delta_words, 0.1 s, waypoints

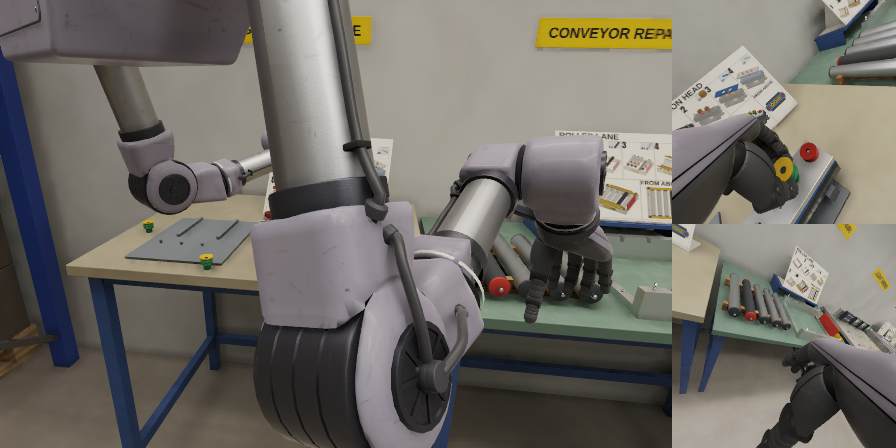R 301 278 495, 0 100 0, 71 0 71, 96, tips 15 -12 123, 26 105 124, 5 106 125, -16 106 122, -40 102 103. L -53 327 1037, 4 100 0, -49 2 -87, 21, tips 14 -28 124, 22 -65 126, 5 -64 125, -12 -43 56, -28 -40 51. Base. Camera 444, 1 33 94, 100 -2 0

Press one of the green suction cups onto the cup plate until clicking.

R left 1t500500500i500500500m500500500r500500500l500500500 L up 2 tipleft 1 open 3t500502500i500499500m500498499r500501501l500500500 B500500500
